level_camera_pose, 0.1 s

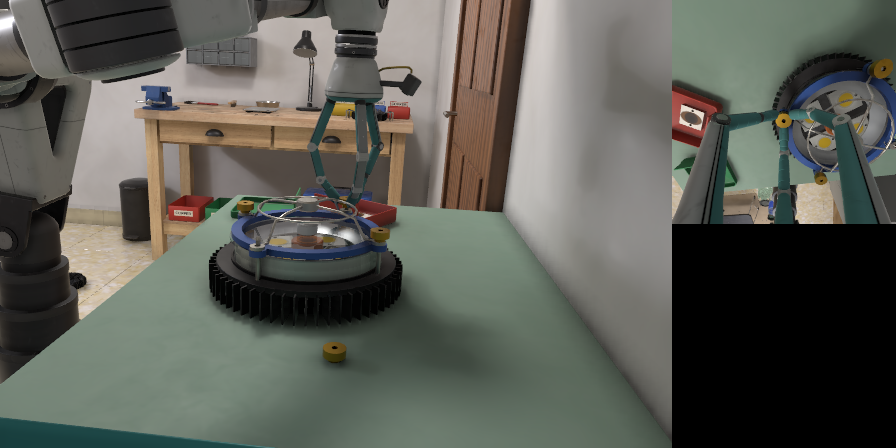R 26 192 797, 0 100 1, -70 0 -71, 18, tips 0 -15 198, 13 7 199, -14 8 199. Base. Camera 294, 1 28 96, 100 -4 0
R507548449500600501430500429018t500500500i500500500m500500500 B500500500

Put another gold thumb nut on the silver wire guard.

R507548449500600500430500429003t500512496i479492492m522489491
